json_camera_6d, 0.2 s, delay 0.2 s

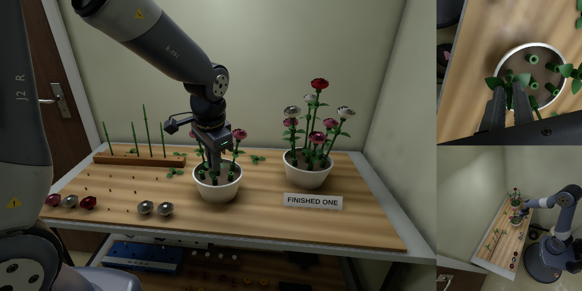R -11 46 600, 5 76 64, -53 -53 67, 13. Base. Camera 477, -4 -88 -48
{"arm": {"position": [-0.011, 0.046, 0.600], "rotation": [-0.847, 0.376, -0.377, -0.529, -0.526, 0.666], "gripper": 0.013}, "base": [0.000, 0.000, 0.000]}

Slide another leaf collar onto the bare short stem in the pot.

{"arm": {"position": [-0.011, 0.048, 0.601], "rotation": [-0.847, 0.376, -0.377, -0.529, -0.525, 0.666], "gripper": 0.025}, "base": [0.000, 0.000, 0.000]}
